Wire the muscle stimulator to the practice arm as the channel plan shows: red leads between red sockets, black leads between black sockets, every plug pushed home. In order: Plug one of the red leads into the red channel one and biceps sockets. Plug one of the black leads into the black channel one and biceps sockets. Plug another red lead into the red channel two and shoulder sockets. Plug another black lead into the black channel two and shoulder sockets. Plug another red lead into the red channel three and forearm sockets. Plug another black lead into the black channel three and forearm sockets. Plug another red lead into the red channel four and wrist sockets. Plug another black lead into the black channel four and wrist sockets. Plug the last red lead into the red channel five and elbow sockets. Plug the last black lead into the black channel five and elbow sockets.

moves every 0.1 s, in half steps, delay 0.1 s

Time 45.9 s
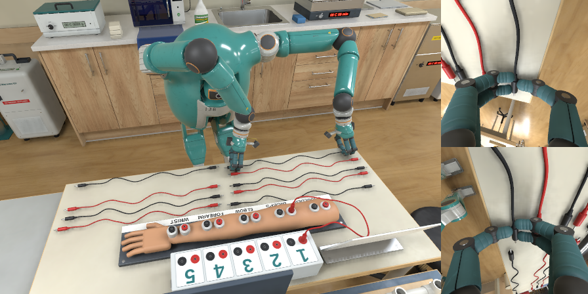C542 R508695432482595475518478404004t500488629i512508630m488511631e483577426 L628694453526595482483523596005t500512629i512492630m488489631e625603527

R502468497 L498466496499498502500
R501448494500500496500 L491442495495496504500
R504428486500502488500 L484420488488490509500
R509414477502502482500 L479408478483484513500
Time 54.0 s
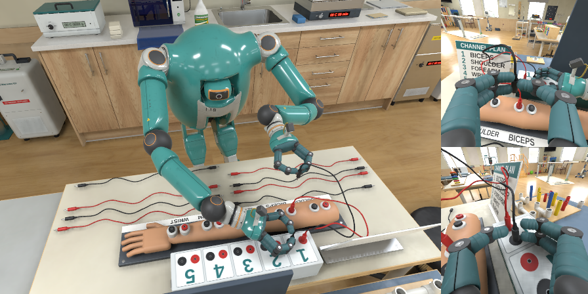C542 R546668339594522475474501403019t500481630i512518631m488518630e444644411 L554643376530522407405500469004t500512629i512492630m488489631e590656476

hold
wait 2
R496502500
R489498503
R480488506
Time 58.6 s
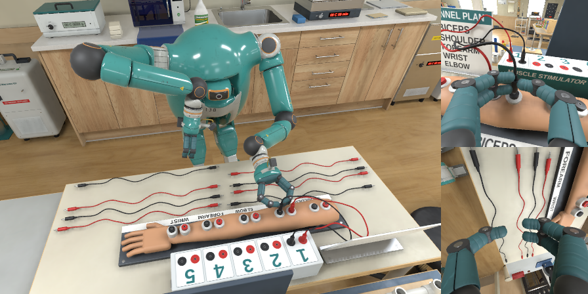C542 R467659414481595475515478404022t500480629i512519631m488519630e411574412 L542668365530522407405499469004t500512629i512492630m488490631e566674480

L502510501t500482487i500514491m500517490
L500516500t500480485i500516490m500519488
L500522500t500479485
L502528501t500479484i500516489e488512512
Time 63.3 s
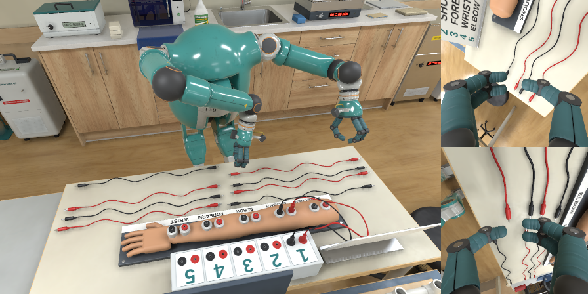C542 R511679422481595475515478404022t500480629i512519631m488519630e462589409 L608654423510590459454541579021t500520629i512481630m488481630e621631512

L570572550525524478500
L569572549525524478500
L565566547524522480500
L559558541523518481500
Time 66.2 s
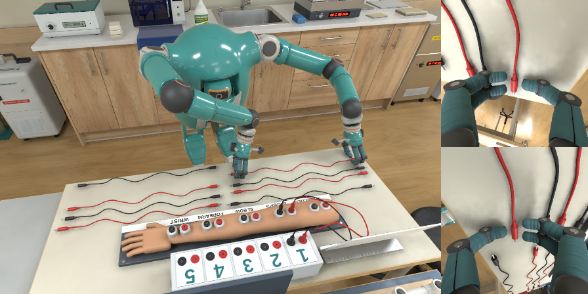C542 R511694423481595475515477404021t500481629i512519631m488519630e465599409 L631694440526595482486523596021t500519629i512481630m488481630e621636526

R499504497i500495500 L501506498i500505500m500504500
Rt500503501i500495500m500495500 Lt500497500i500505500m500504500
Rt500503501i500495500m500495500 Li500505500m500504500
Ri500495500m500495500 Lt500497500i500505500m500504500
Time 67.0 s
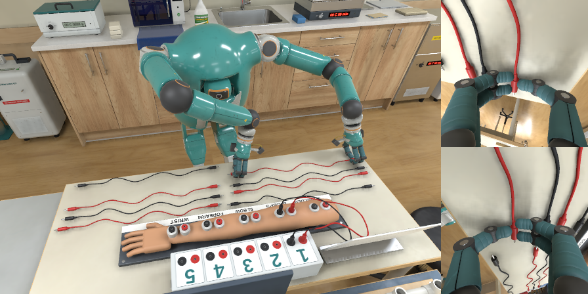C542 R511694423481595475515477404005t500487630i512509631m488510632e465599409 L632694440526595482486522596005t500513629i512491631m488489631e621636525

Rt500512493i500490494m500489494 L501508498t500493496i500506496m500506496
R498506499t500516490i500487492m500486491 L501508498t500495497i500504497m500505497
R498508499 L501508498t500494497i500506497m500506497
L501510498t500493497
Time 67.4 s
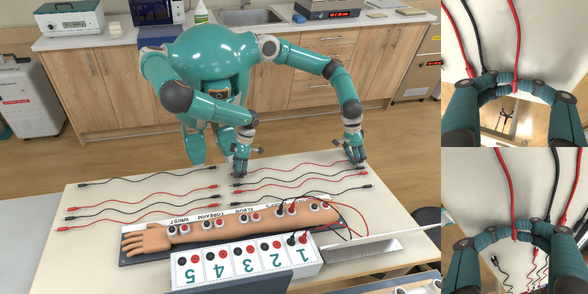C542 R511695422482595474515477404004t500488629i512508630m488510631e465599409 L632694440526595482486523596005t500513628i512492630m488489630e621636525

Li500507497m500507497
R499508497
Lt500492496i500507496m500508496
hold
Lt500491495i500508495
hold
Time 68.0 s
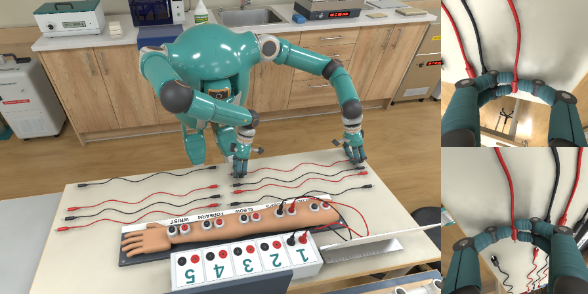C542 R511695422481595475515477404004t500488629i512508630m488511631e465599409 L632694440526595482486523596005t500513628i512492630m488489630e621636525

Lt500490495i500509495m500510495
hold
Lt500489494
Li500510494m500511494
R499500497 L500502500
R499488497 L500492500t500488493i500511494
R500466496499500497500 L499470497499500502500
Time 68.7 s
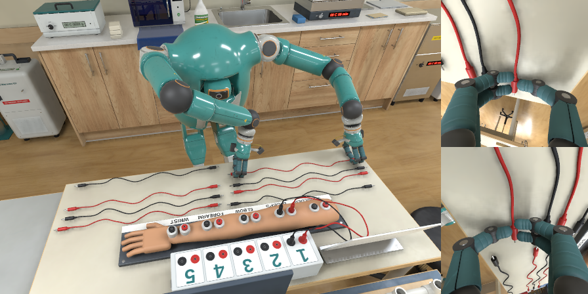C542 R511695422481595475515477404004t500488629i512507630m488511631e465599409 L632694440526595482486523596005t500512629i512492630m488489630e621636525

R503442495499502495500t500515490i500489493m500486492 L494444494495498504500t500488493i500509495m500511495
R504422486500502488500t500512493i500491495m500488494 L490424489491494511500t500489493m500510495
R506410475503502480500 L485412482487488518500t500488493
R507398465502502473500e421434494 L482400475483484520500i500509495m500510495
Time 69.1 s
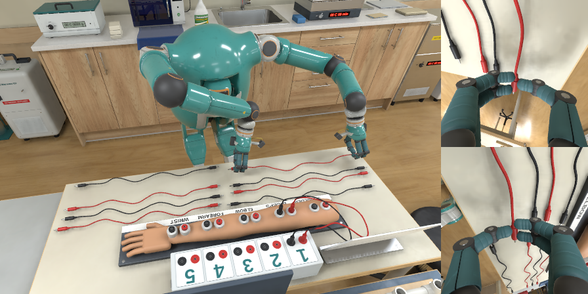C542 R512683421485596474513476404004t500488630i512507630m488510631e460592408 L631684439522595479483525595004t500513630i512493630m488490630e622632526

R510394461503502469500t500512492 L478396470481484524500
R510390461503504469500 L477394469479484527500
R509394459503504469500 L478394468479482527500
R510404452502504466500 L474404465479482527500
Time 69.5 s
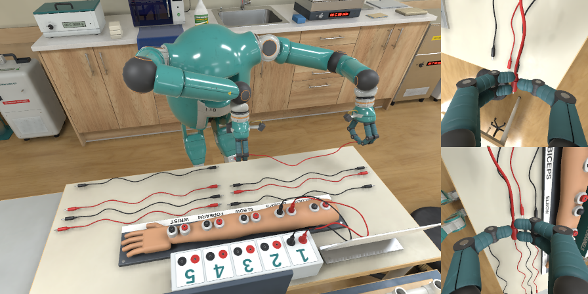C542 R514658412509597477505476403004t500488630i512507631m488510632e438578407 L625659432507594465465535587004t500513630i512493631m488490631e624625523

R511418443501504463500e420488505 L470418461476482528500
R516444428503504457500e422508504 L463442454474478531500
R521470412503504453500e428528498 L454464444473476533500
R522492399502504450500t500513491i500490494m500488493e436550494 L448490435472476534500t500487491i500510494m500511494e493526484
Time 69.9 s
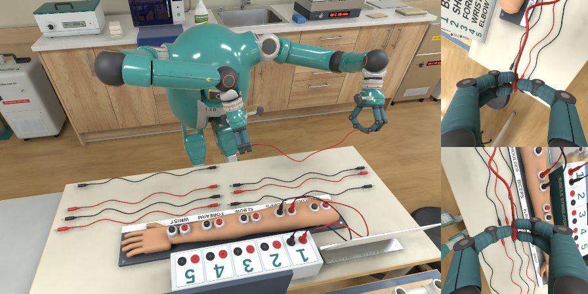C542 R518642401532592478497477403004t500488630i512507631m488510632e425577408 L619643424496587451447540575004t500513630i512493631m488490631e623626520

R526496392502504447500t500514491m500487493e448558494 L445496429469476535500t500488492i500509494e481550477
R526504392503506445500t500515490i500488493m500486492e459560494 L442502430468476537500t500487491i500510494
R526510392503506445500t500517488i500487492m500485491 L442508430470476538500t500485490i500511493m500513493
R526508392503504445500 L444504431469474535500t500488492i500509494m500511495
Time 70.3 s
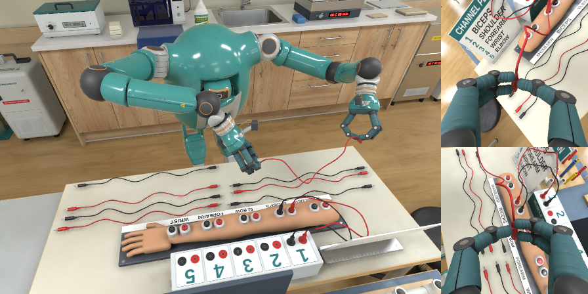C542 R524641378563574478486484402004t500488630i512507631m488510632e414588406 L607641409485572432425537555004t500513630i512493631m488490631e620636514

R528508393502504447500m500484491 L442502430469474535500
R528522397501506449500 L439506430468476537500t500487491i500510494m500512494
R529536403502506454500 L439510430468476537500t500485490i500511493m500513493
R524556414501504463500 L443524432473478533500t500484489i500512492m500514492
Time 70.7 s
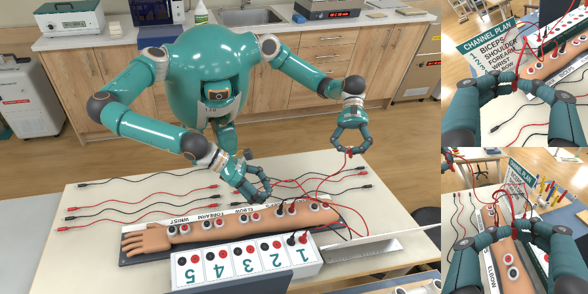C542 R530642355586546477478493403003t500488630i512507631m488510632e414609404 L595641393483550415409524533004t500513630i512493631m488490631e612651507

R519568430502502471500 L446538434475480529500t500483488i500513491
R516566451501502479500 L451556442477482526500m500515492
R513556468499502486500 L456570450482484522500
R507534485t500516489i500488492m500485491 L466566463487488513500
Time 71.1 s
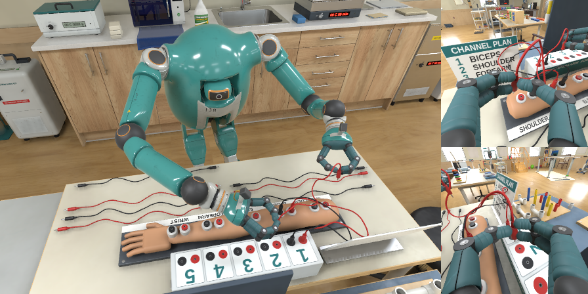C542 R534654340593526476475500403003t500488630i512507631m488510632e426636407 L583648379487529405401507516004t500513630i512493631m488490631e596668500

R502520497t500513492i500490494m500488493 L477554476492492509500t500486491i500511494m500512494
L488536488t500487492i500510494m500511494
R502504501 L498520496
hold
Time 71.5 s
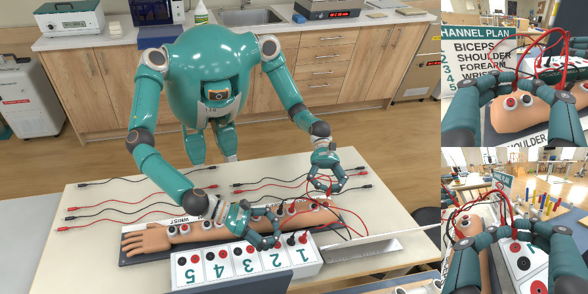C542 R535659337594523475474500403003t500488631i512507631m488510632e431641408 L578660372491522403400499509004t500513631i512494631m488490631e584676499

L500502500
hold
L500500500
hold
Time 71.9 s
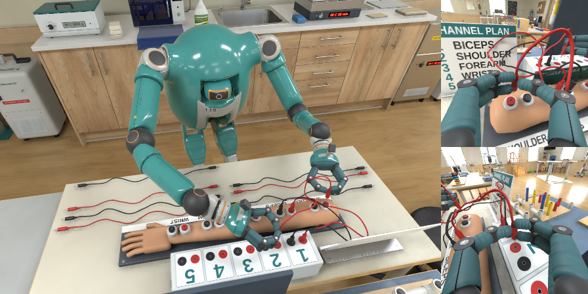C542 R535659337594523475474500403003t500488631i512507631m488510632e431641408 L578661372491522403400500509004t500513631i512494631m488490631e584676499

hold
R502506501501500498500 L502506501
R502512501 L503512499499500502500
R503520499 L505520499
R501522498 L505524499499498502500
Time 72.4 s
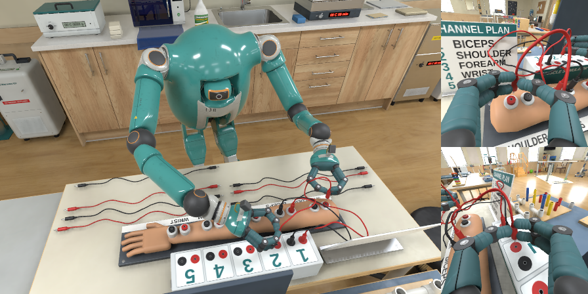C542 R535661338594523475474501403003t500488631i512507631m488510632e432642409 L578662372491522403400499509004t500513631i512494631m488490631e584677500

R501522498501500498500 L504524500501498503500
R503518499 L503520499
R503516499 L501516498
R503516499 L501518498
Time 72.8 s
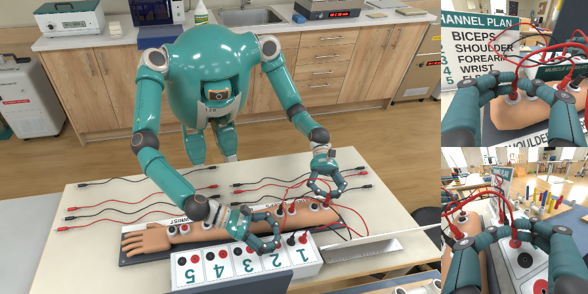C542 R536665337594522475474501403003t500488631i512507631m488510632e434645410 L579666372491521403400498508004t500513631i512494631m488490631e583677501

R501516498 L501520498t500485490i500511493m500512494
R500516500t500514490i500489493m500486492 L499518497t500484489i500512492m500513493
R500514500t500516489i500488492m500485491 Lt500482487i500514491m500514492
Rt500517487i500487491m500484490
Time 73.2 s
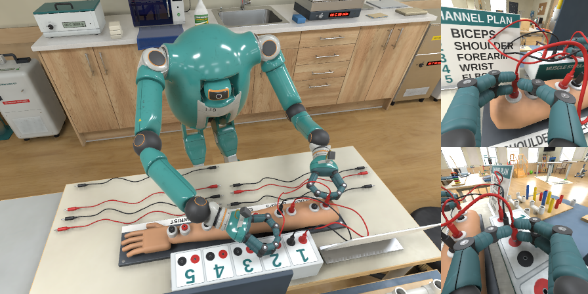C542 R536666337594522475474501403003t500488631i512507631m488510632e435646411 L579668372491521403400498508004t500513631i512493632m488490631e583678501

hold
hold
hold
hold
R503512499t500521484i500483489m500481488 L501516498t500478483i500517488m500518490
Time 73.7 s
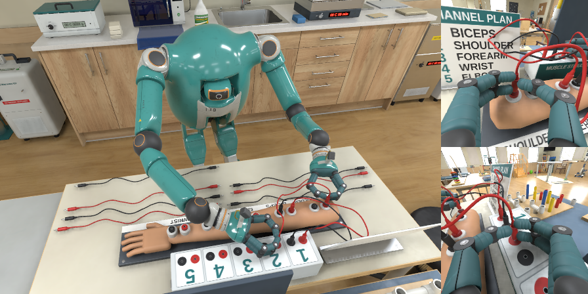C542 R536667337594522475474501403003t500488631i512507631m488510632e435646411 L579668372491521403400498508004t500513631i512494632m488490630e583678501

R503516499t500522483i500483488m500480487 L501520498t500477482i500518487m500519489
R501524498t500522482i500482487 L500528500
R501530498 L501534498
R500536500 L501542498
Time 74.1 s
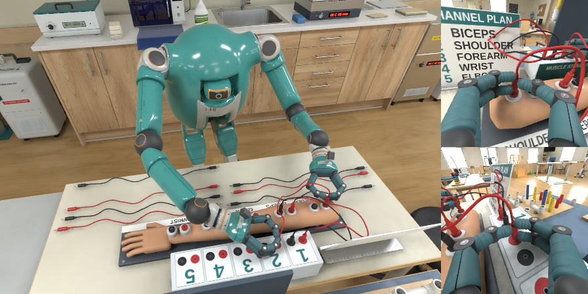C542 R536667337594521475474501403003t500488631i512507631m488510632e436646411 L579668372491520402400498508004t500513631i512494632m488491630e582678501

R500542500 L501546498504500500500
R503534499 L501542498
R503536499502500504500 L499540497
hold
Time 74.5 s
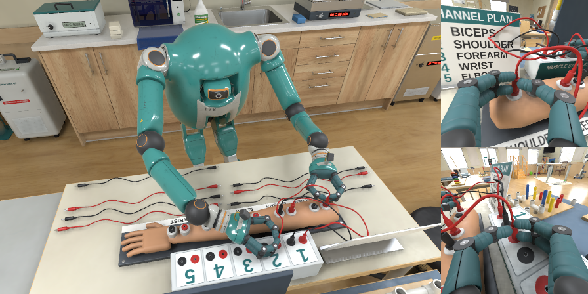C542 R536669337594521474474501404003t500488630i512507631m488510632e437647412 L579670372491518402400498508004t500513631i512493632m488491630e582678502

hold
R503526499501500503500 L501536498
R502516501 L500528500504500500500
R502508501500500500500 L500520500
R502500501 L500510500502500501500
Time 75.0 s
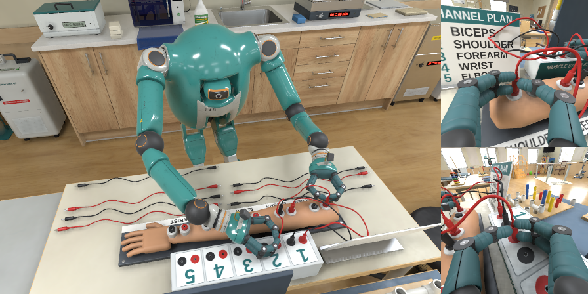C542 R536669337594521474473501404003t500488630i512507631m488510632e436647411 L579670372491518402400498508003t500513631i512493632m488491630e582678502

R502498501 L500504500500500500500
L500498500498500499500
hold
Rt500520485i500484489m500481488
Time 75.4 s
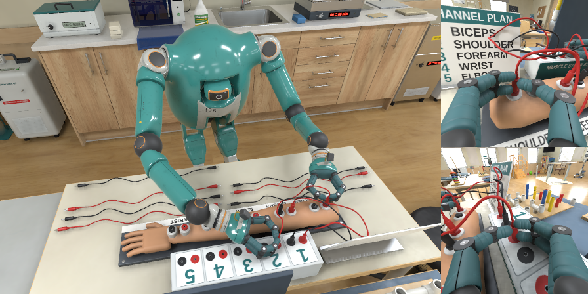C542 R536669337594521474474501404003t500488631i512507631m488510632e435648411 L579670372491518402400498508003t500513631i512494632m488491630e582679502

Rt500519486i500485490m500482489
Rt500521484i500483488m500481488
R500500500t500522482i500482487m500479486 L500500500500500500500
hold
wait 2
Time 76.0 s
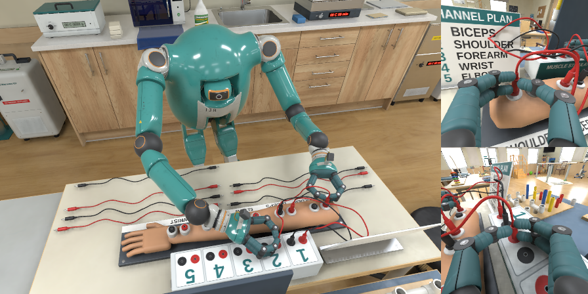C542 R536669337594521474474501404003t500488631i512507632m488510632e435648411 L579670372491519402400498509003t500513631i512494632m488491630e582679502

Lt500480484i500516488m500516490
Rt500518486i500487490m500484489 L500498500t500491495i500507496m500507497
R502498501t500506494i500499496m500496495 Lt500501500i500499500m500500501
Rt500495499i500510499m500506499 Lt500502500i500498500m500498500
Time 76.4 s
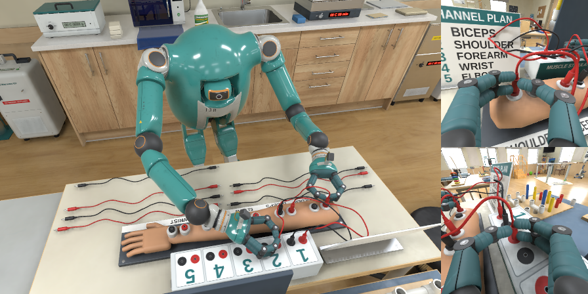C542 R536668337594521474474501404003t500488631i512507631m488510632e435647411 L580669372491518402400498508003t500513632i512494632m488491630e582679502

Rt500492500i500512499m500509499 Lt500503500i500496500m500496500
Rt500490501i500512500m500509500 L499506502500500500500t500505500i500495500m500495500
Rt500494500i500506500m500505500 Lt500508499i500488499m500490500
Rt500499499 L500506500t500505498i500490499m500493500
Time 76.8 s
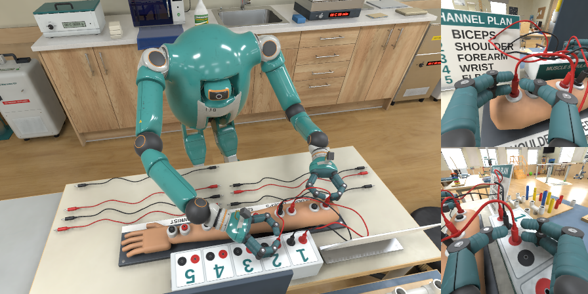C542 R536667337594520474474501404021t500480630i512518630m488518630e435647411 L579669372491518402400499508011t500517632i512490632m488487631e582679502

Li500493499
Rt500501500i500499500 Lt500500499
hold
Lt500499500
hold
R497502501 L501502503
R492500502 L500500507
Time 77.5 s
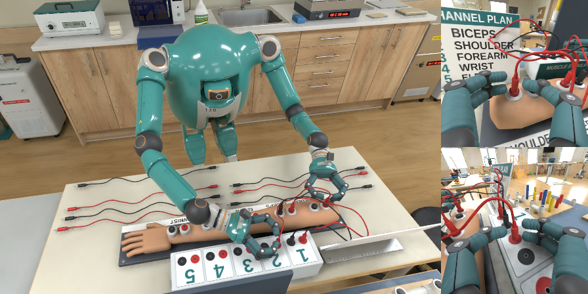C542 R536668337594521474474501404021t500480629i512518630m488519630e435647411 L579669372491518402400499509022t500520630i512481631m488481631e582679502

R482490503 L501490517
R473478507 L502478527
R468456511 L504458533
R464436513501500503500 L501436533501502498500
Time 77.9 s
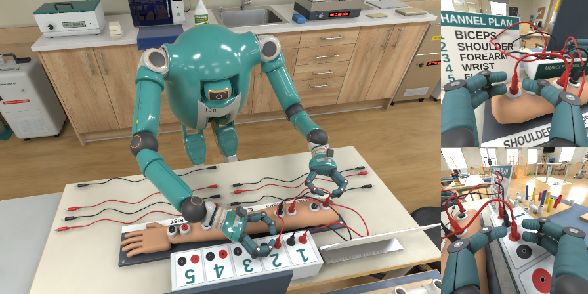C542 R532666338594521474473501404021t500480629i512518630m488519630e430647411 L580667376491518402400499509022t500520630i512481631m488481631e582679505

R456424515500498507500 L486418531507504493500
R444426522500498512500 L467414531513508487500
R427438531498498518500e404418495 L446422535518514478500
R411450539499496525500e400408507 L428436541524520472500e550450460
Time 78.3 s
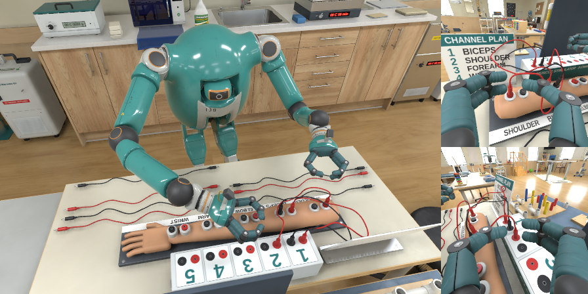C542 R523651341593525475474499403021t500480629i512518630m488519630e415637409 L576651383489523403401503512022t500520630i512481631m488481631e586677504

R400462542499496528500e403412521 L419454544529522468500
R397468542498496529500 L416470545531524465500
R395482546499496532500 L414488546532526463500
R395488546498494534500 L414494546532526463500
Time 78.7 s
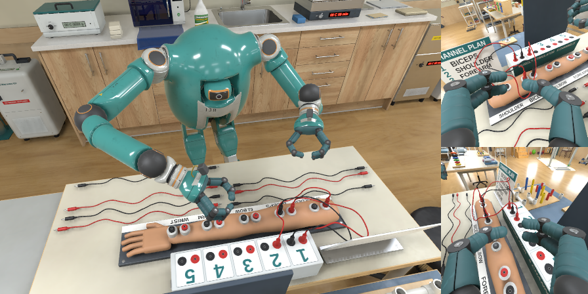C542 R502643350587543476476493403021t500480629i512518630m488519630e394618413 L560642392483544412407522529022t500520630i512481631m488481631e595665494

R395494546498494534500 L414496546534524464500
R393496545500496535500 L412496545534524464500
R392496546500496535500 L410496544535526463500e483412410
R394498548498496534500 L412498545533526461500e488388413
